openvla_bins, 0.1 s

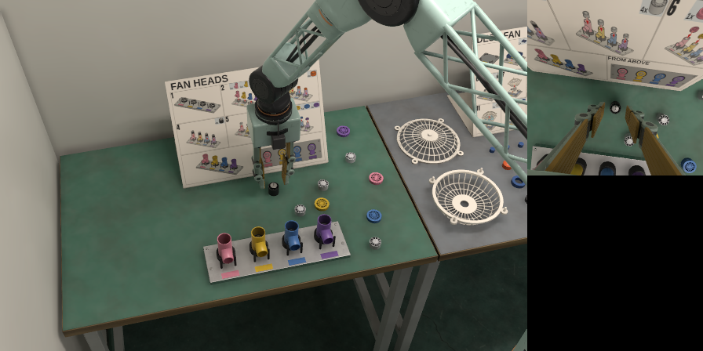R 26 3 1696, 1 66 75, 98 -17 13, 53. Base. Camera 2144, -1 -66 -75

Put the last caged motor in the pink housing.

128 132 132 128 128 128 76 128 128 128
